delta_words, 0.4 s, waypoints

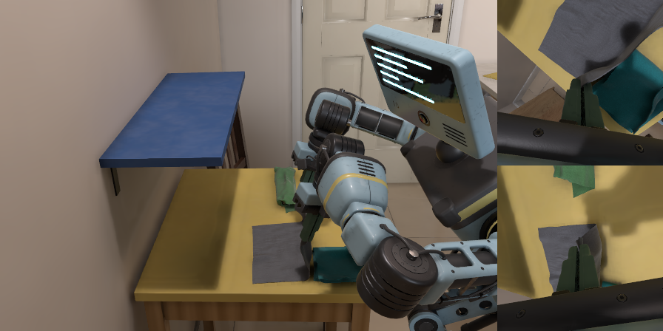R 115 609 1098, -32 95 1, 94 32 14, 2. L 102 610 895, -33 94 2, 88 30 36, 2. Base. Camera 715, -2 44 90, 100 5 0

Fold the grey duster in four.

R right 1 down 1 away 1 tipaway 0 open 1 L right 1 down 1 tipaway 0 open 1 B500500500
